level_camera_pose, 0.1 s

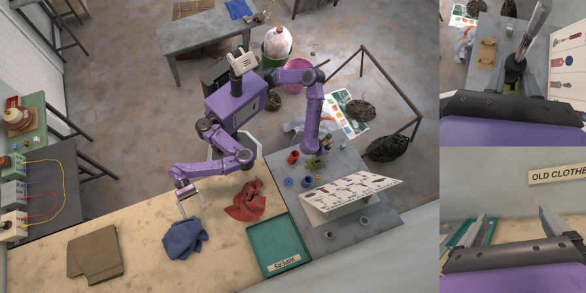R -206 1170 197, 44 10 -89, -90 -4 -44, 94. L 492 1325 552, 63 74 21, 31 0 -95, 29. Base. Camera 1488, -7 91 41, 100 8 0
R449792299544510411410496456094 L623831388563574521531500405029 B500500500

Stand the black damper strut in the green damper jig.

L621830386570568523531500405016
